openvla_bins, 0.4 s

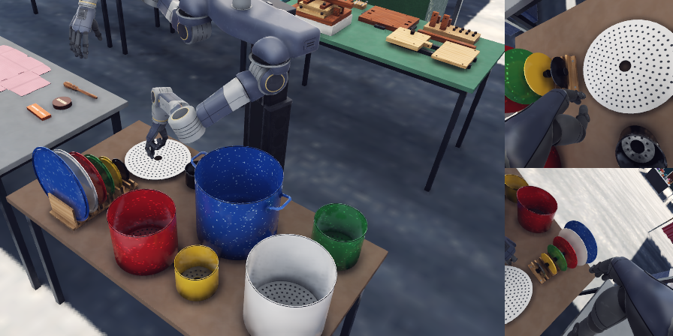R -585 -444 1775, -1 67 74, -29 71 -65, 96, tips 15 -12 123, 21 106 124, 4 106 125, -13 107 122, -28 104 102. L -332 -73 1906, 45 77 45, 89 -30 -35, 28, tips 23 -76 100, 23 -119 118, 4 -119 123, -10 -38 59, -21 -37 54. Base. Camera 1345, 5 -77 -64

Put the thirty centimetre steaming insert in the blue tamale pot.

128 128 128 128 128 128 255 128 128 128 128 128 128 128 128 128 128 128 128 128 128 128 116 115 202 125 156 149 75 128 128 128 128 128 128 128 128 128 128 128 128 128 128 128 128 128 128
